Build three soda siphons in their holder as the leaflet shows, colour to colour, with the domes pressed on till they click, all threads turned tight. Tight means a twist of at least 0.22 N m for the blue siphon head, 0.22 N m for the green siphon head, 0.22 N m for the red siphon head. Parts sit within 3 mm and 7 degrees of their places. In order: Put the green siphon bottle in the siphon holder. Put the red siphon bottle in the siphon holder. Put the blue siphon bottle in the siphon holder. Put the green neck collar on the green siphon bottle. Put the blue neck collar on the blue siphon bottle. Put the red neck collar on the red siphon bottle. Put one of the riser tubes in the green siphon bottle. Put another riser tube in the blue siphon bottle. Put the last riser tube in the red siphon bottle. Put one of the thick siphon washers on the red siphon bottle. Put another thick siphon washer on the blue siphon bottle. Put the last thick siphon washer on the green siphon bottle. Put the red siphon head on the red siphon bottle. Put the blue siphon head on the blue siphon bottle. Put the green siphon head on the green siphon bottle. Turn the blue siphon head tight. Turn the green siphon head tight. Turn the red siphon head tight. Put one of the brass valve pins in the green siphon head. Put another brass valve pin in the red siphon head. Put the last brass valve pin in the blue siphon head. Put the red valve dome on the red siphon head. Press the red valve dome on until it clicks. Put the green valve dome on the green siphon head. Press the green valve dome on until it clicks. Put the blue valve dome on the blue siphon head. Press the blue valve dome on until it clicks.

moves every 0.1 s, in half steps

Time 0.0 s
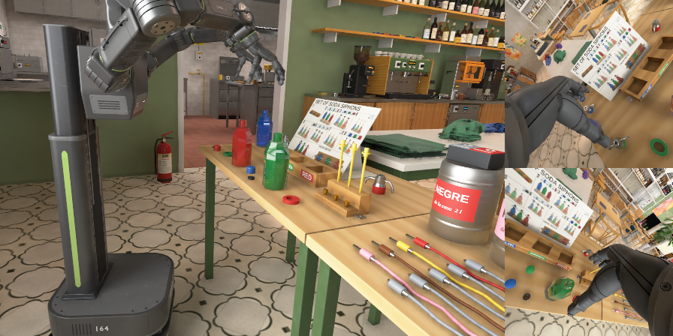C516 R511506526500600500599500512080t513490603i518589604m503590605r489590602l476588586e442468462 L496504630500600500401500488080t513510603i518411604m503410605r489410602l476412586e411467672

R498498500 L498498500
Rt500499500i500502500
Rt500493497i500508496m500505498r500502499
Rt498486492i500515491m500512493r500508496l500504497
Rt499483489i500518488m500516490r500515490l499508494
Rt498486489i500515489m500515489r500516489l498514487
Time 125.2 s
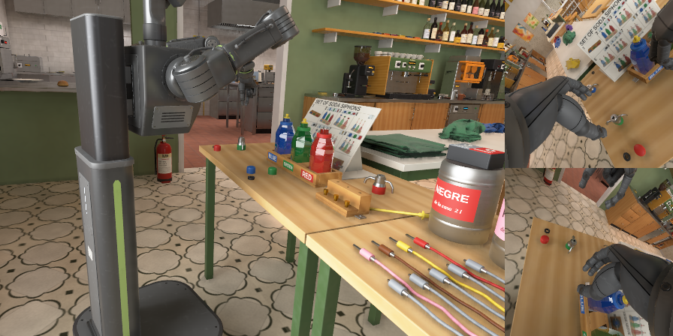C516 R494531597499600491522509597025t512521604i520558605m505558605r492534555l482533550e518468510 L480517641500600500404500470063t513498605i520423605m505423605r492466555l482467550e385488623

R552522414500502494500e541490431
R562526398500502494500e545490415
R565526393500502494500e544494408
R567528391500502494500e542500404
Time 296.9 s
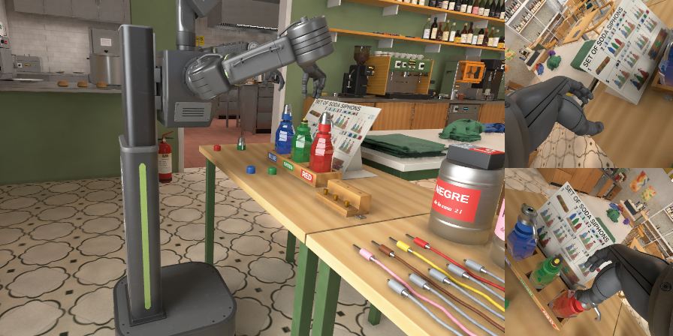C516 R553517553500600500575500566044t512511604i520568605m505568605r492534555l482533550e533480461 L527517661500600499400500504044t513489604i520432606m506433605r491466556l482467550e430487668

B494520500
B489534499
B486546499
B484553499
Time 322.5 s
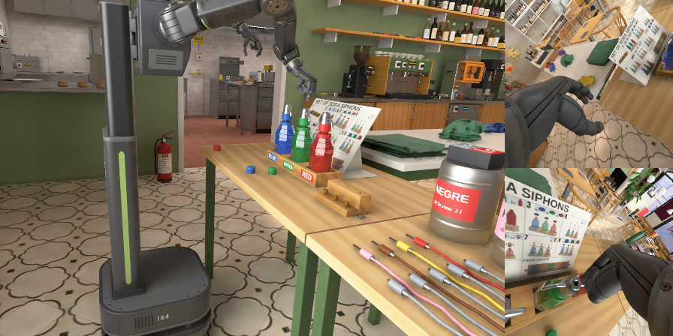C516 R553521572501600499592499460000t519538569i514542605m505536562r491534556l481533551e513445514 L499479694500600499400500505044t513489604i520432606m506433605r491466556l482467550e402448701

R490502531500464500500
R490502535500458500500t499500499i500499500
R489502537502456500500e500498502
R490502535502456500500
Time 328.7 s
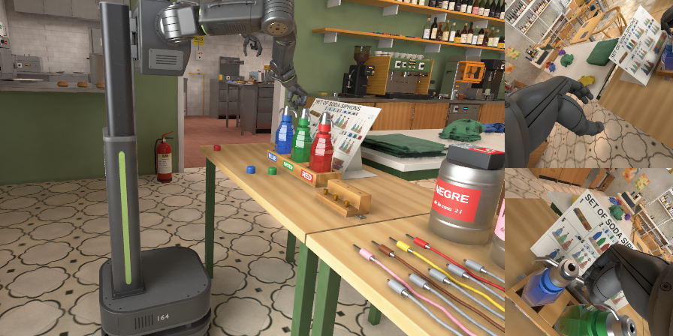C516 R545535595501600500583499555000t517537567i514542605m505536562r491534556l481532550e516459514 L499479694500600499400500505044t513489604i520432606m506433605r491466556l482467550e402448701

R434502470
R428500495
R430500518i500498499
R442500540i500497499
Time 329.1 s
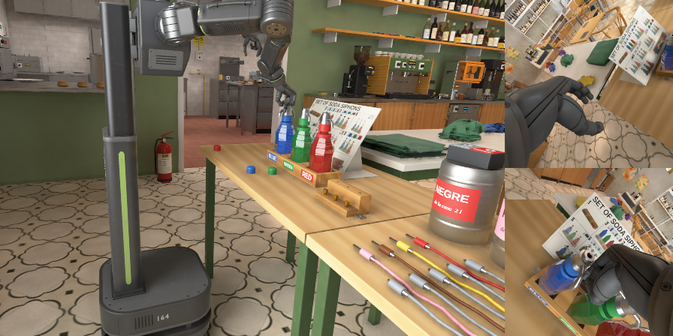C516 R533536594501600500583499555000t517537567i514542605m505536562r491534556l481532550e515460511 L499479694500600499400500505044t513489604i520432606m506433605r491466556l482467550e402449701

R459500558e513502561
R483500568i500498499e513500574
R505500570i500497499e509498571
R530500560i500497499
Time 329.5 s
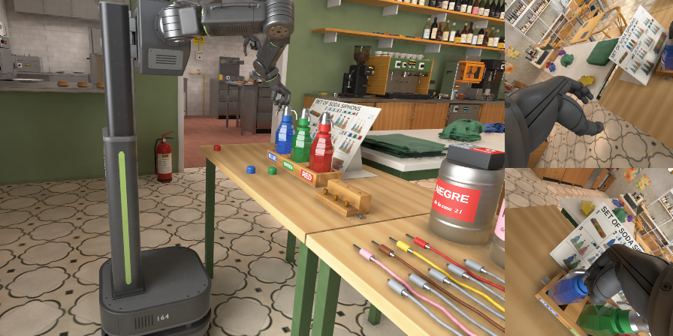C516 R531536606500600500583500555000t517537567i515538604m505536562r491534556l481532550e518460523 L499479695500600499400500505044t513489604i520432606m506433605r491466556l482467550e402448701

R549500545
R563498524i500501500
R569498500i499503501
R566498475i499505502
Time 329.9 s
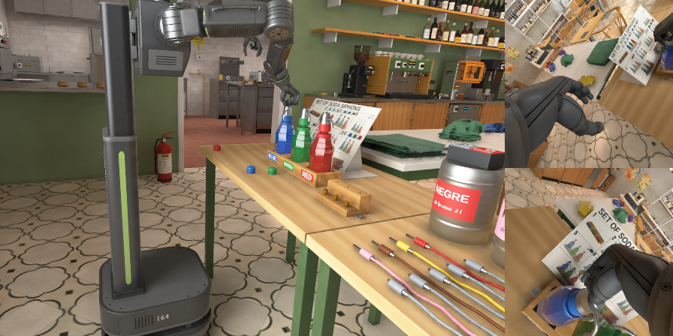C516 R542536610500600500583500555000t517537567i515537603m505536562r491534556l481532550e518461528 L499479695500600499400501505044t513489604i520432606m506433605r491466556l482467550e402449701

R557498456e498496467
R536500437i499504501e496494455
R515500428
R489500429
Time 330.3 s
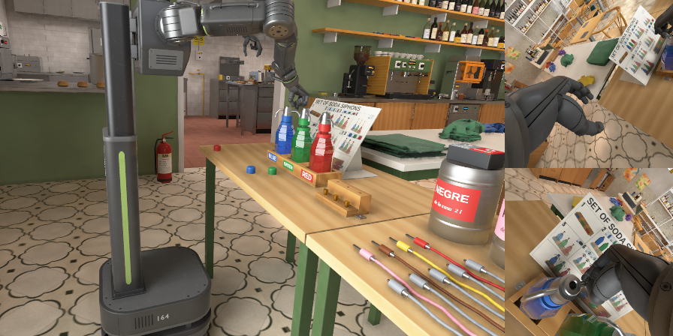C516 R548536600500600500583500555000t517537567i515540604m505536562r491534556l481532550e517460520 L499479695500600499400501505044t513489604i520432606m506433605r491466556l482467550e402448701

R471500438i499503501
R459500456
R458500472
R462500485
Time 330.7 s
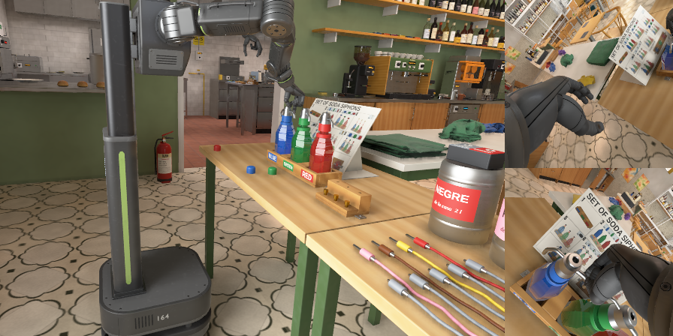C516 R542536593501600501583499555000t517537567i513551607m505536562r491534556l481532550e516461511 L499479695500600499400500505044t513489604i520432606m506433605r491466556l482467550e402448701

R467502492i501495499
Ri502490498
R482502497i502486497
Ri503483496
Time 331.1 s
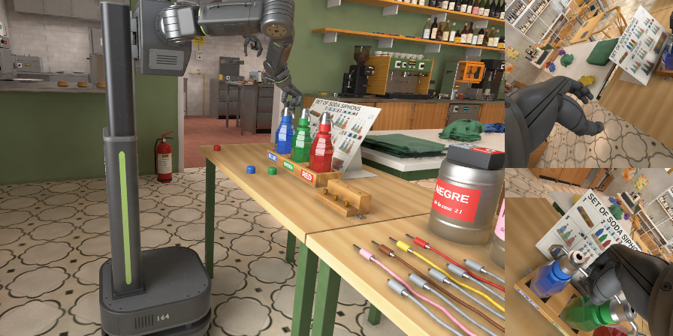C516 R540536593501600500584499555000t517537567i512557608m505536562r491534556l481532550e515461510 L499479694500600499400500505044t513489604i520432606m506433605r491466556l482467550e402448701

Ri503480496
Ri504477495
Ri504475494
R486502497i504475493
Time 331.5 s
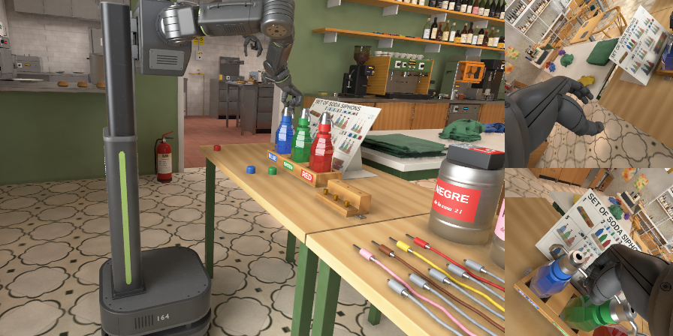C516 R540536593501600500584499555000t517537567i512555608m505536562r491534556l481532550e515461510 L499479695500600499400500505044t513489604i520432606m506433605r491466556l482467550e402448701

R482502499i504475493
Ri504474492
Ri503472491
hold
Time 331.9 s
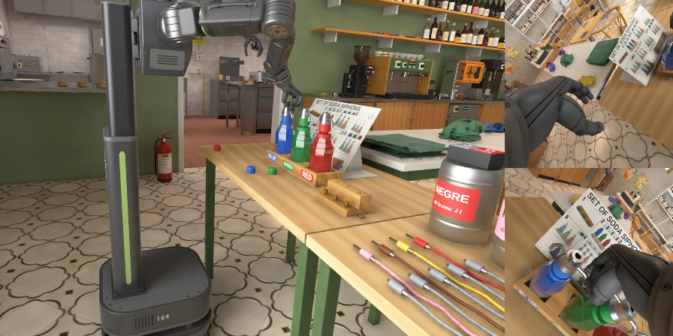C516 R540536592501600501584499555000t517537567i514553608m505536562r491534556l481532550e515461509 L500479694500600500400500505044t513489604i520432606m506433605r491466556l482467550e401449701

Ri501471489
Ri505472490
Ri506470489
R492500497
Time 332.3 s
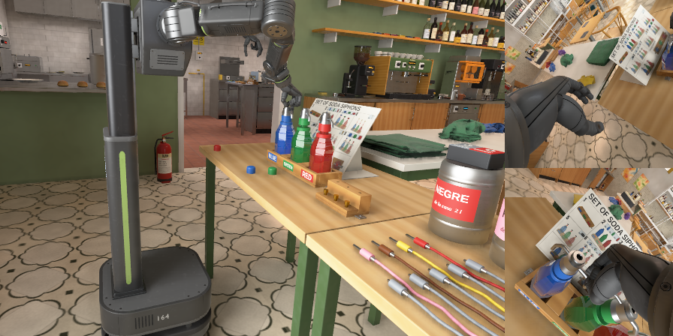C516 R540536593501600500584499555000t517537567i513552607m505536562r491534556l481532550e515461510 L499479695500600499400500505044t513489604i520432606m506433605r491466556l482467550e401449701

R504500499i506470488e502492511
R514500503
R517496505i506473488
R512480502i506474487
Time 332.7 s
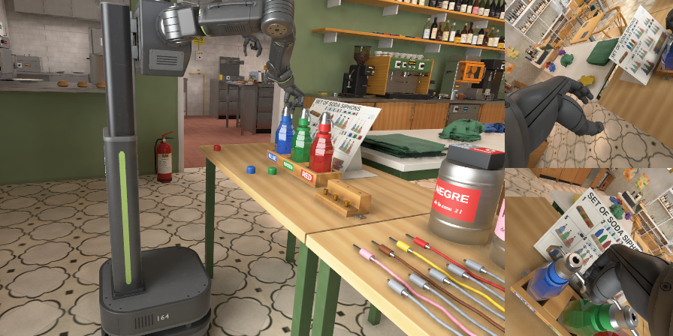C516 R543536594500600500583500555000t517537567i514540604m505536562r491534556l481532550e515460511 L499479695500600499400500505044t513489604i520432606m506433605r491466556l482467550e401449701

R507458497i506476487
R504432487
R513422472i502493496
R535442443i498508504e479472449
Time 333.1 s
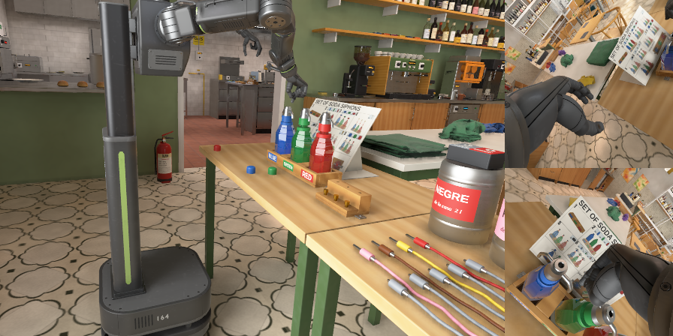C516 R544526592501600500583499555000t517535568i517528599m505536562r491534556l481532550e514455508 L498479694501600499400501505044t513489604i520432606m506433605r491466556l482467550e402449701

R554472414i498511505e473486434
R566494392e469502425
R565506388i499504502e469526425
R554526404e478538445
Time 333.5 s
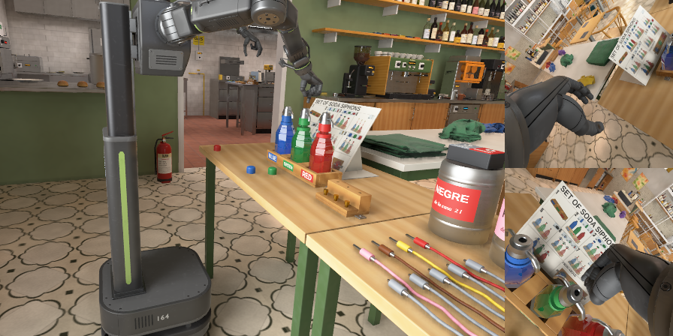C516 R556524573500600500583500555000t517537567i515539604m505536562r491534556l481532550e509455495 L499479694500600499400500505044t513489604i520432606m506433605r491466556l482467550e402449701

R540546428
R522554457
R510550481
R501532496
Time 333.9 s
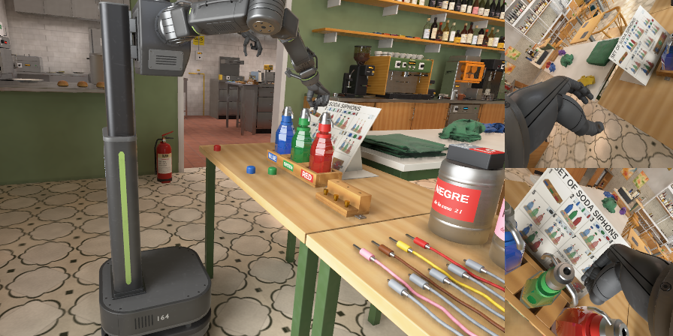C516 R561533566500600500583500555000t517537567i515539604m505536562r491534556l481532550e507461491 L499479694500600499400500505044t513489604i520432606m506433605r491466556l482467550e402449701

hold
hold
hold
hold
R498500500
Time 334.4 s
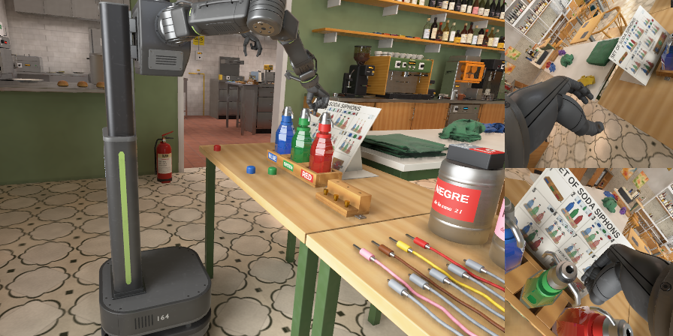C516 R561534566500600500583500555000t517537567i515539604m505536562r491534556l481532550e507462491 L499479694500600499400500505044t513489604i520432606m506433605r491466556l482467550e402449701

hold
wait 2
R490498488
R480498478
R463500471
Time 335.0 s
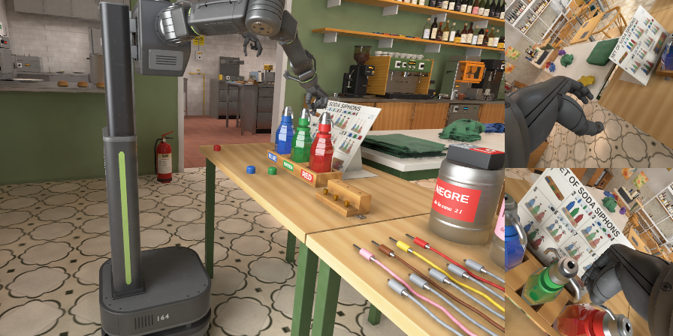C516 R559534564500600500583500555000t517537567i515539604m505536562r491534556l481532550e506462489 L499479694500600499400500505044t513489604i520432606m506433605r491466556l482467550e402449701

R446500474
R433500490
R431500512i500501500
R438500537e511496516
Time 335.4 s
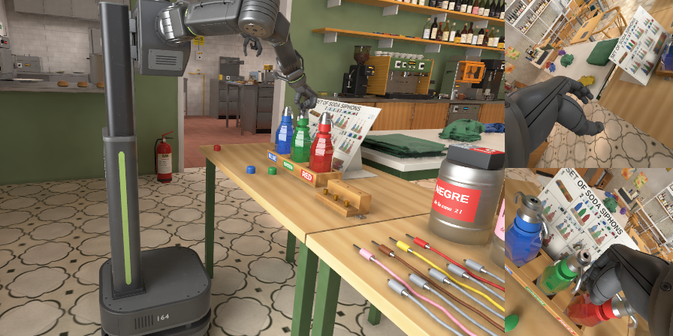C516 R548534563501600500583499555000t517537567i515539604m505536562r491534556l481532550e502464483 L499479694500600500400500505044t513489604i520432606m506433605r491466556l482467550e402449701

R455500557i500502501
R477500569
R501500571
R525498564
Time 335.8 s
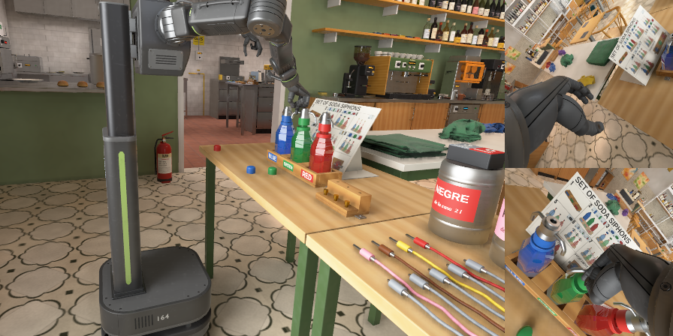C516 R545535575500600500583500555000t517537567i515540605m505536562r491534556l481532550e508463491 L499479694500600500400500505044t513489604i520432606m506433605r491466556l482467550e402448701

R546498551
R560498529
R568500508
R567500480i499502501e504494511
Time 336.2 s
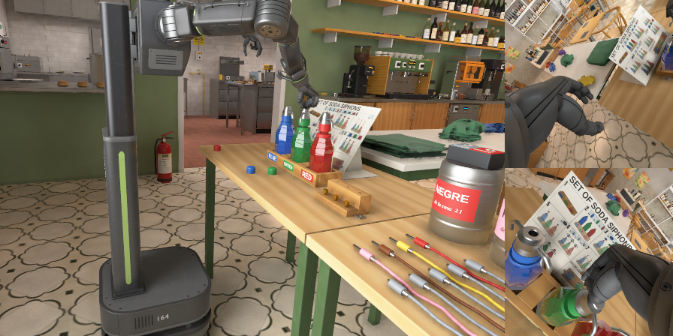C516 R556535580500600500583500555000t517537567i515540605m505536562r491534556l481532550e512462500 L499479695500600499400501505044t513489604i520432606m506433605r491466556l482467550e402448701

R558500460e498494498
R539498440
R519498430
R493500428i499500500
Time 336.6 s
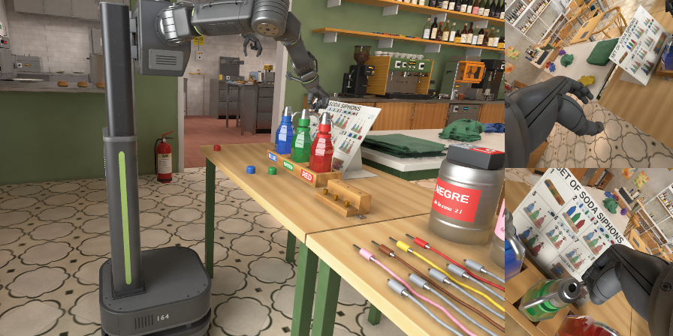C516 R562535570500600500583500555000t517537567i514541605m505536562r491534556l481532550e510462496 L499479695500600499400501505044t513489604i520432606m506433605r491466556l482467550e402449701

R470500431
R449500448i499500500
R435500468i500499500
R430500493
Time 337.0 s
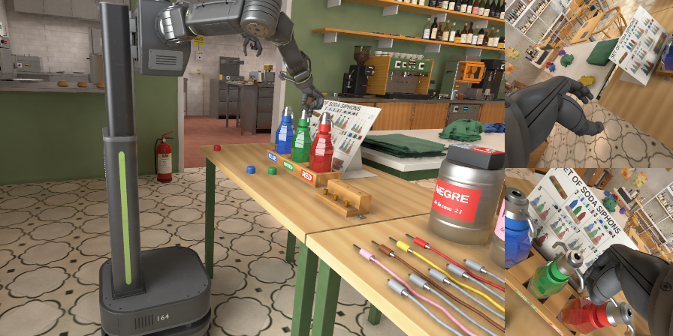C516 R554535561501600500583499555000t517537567i514543605m505536562r491534556l481532550e504463485 L499479694500600499400500505044t513489604i520432606m506433605r491466556l482467550e402449701

R430500518i500497499e495500493
R442500540e513494519
R457500557i500497499
R480500567i500497499
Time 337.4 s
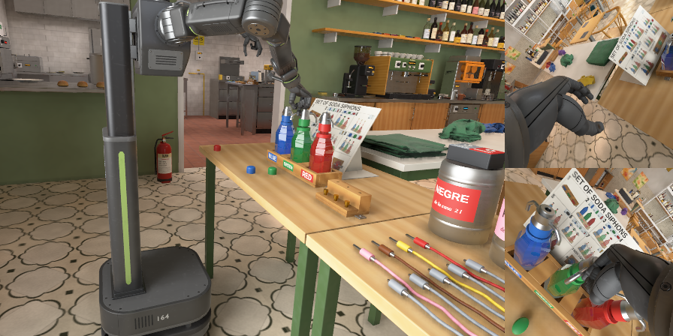C516 R544535568500600500583500555000t517537567i514541605m505536562r491534556l481532550e504463486 L499479694500600500400500505044t513489604i520432606m506433605r491466556l482467550e402449701

R501500571i500497499
R527500564
R548500551
R562498528i499501500
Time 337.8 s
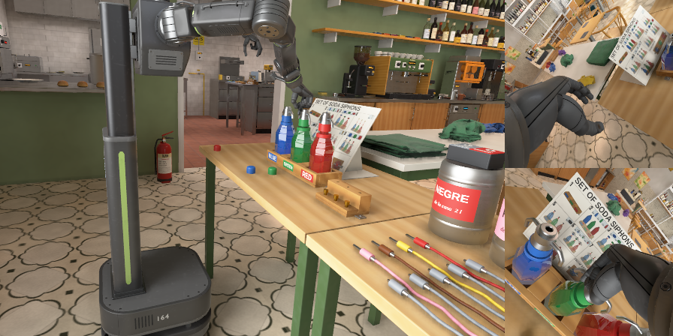C516 R550535579500600500583500555000t517537567i515537604m505536562r491534556l481532550e511463497 L499479694500600500400500505044t513489604i520432606m506433605r491466556l482467550e402449701

R568498504i499502501
R565498477i499503501
R557500456i499502501e496492491
R538500438i499502501
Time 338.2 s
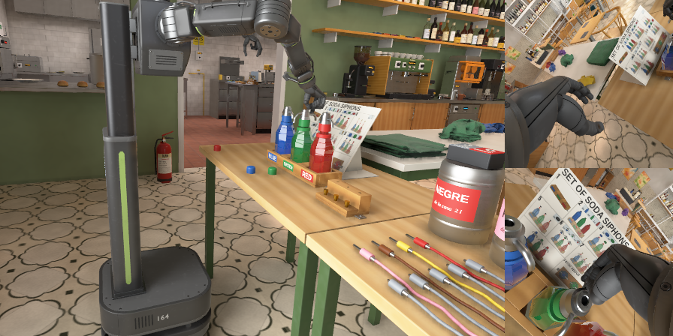C516 R561535576500600500583500555000t517537567i515538604m505536562r491534556l481532550e512462500 L499479695501600499400501505044t513489604i520432606m506433605r491466556l482467550e402449701

R517500430i499503501
R489500429i499503501
R467500435
R446500449
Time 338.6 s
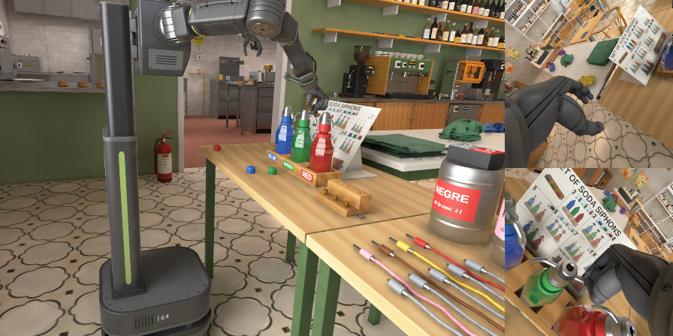C516 R559536564500600500583499555000t517537567i514542605m505536562r491534556l481532550e507462490 L499479694500600499400500505044t513489604i520432606m506433605r491466556l482467550e402449701

R434500470
R428500495
R431500520i500498499
R443500543i500497499e514500521
